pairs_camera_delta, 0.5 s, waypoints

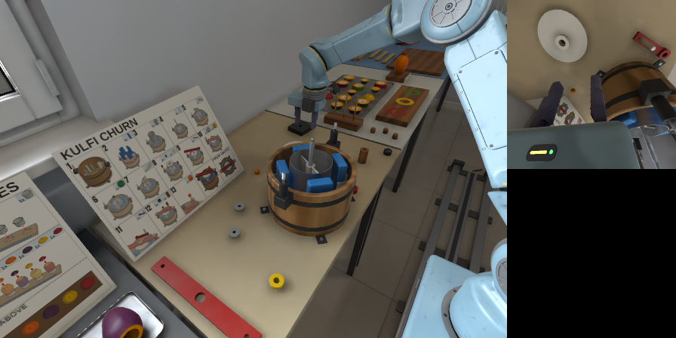R 179 -138 836, 6 78 62, 78 35 -51, 45. Base. Camera 564, -6 -78 -62

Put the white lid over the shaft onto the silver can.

position x=-14 y=+35 z=+89 rotation rx=-0.1 ry=-0.2 rz=+0.4 | base forward=+0 left=+0 turn_left=+0.0
